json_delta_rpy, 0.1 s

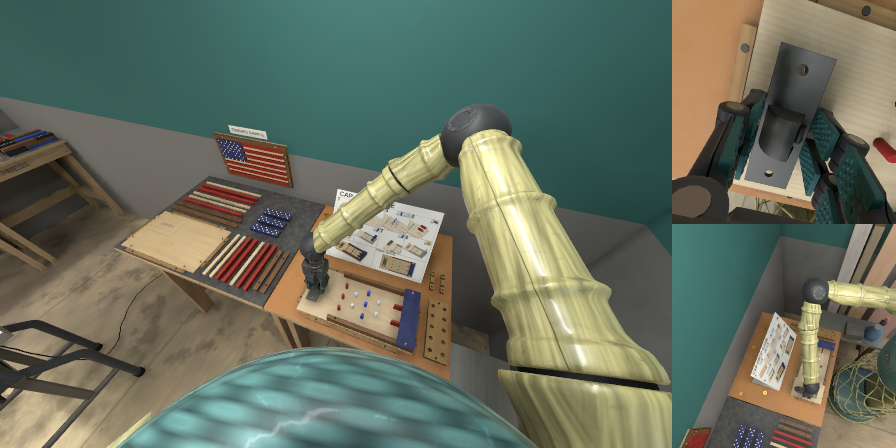R 542 152 909, 0 0 -100, -20 -98 0, 42. Base. Camera 130 12 1683, 69 11 -72, 16 -99 0

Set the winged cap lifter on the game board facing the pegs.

{"arm": {"position": {"x": -1.2, "y": -0.9, "z": 0.5}, "grip": 0.28}}
